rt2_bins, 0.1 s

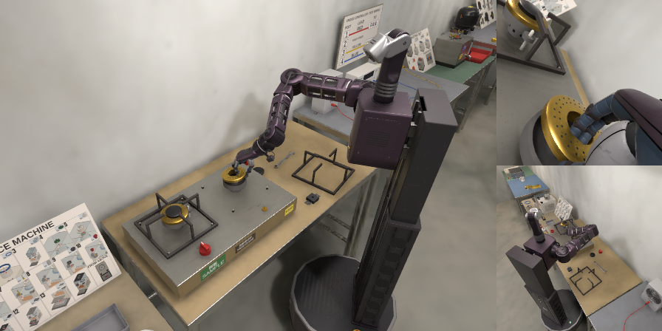R 505 55 173, 12 2 -99, 96 24 12, 23, tips 13 22 104, 20 57 106, 6 58 106, -9 36 47, -18 35 43. Base. Camera 188 1077 1030, 22 -76 -61, -96 -28 0

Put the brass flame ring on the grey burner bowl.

0 128 128 125 128 122 129 231 128 128 128 128 128 128 128 128 128 128 128 128 128 128 128 128 128 128
